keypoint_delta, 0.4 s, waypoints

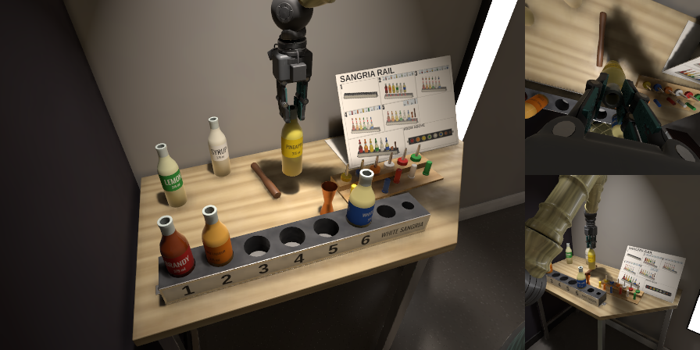R 52 354 711, -1 100 0, 96 1 27, 25. Camera 623, -4 61 79, 100 6 0

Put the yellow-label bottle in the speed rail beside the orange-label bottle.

R447491364525501506476500492
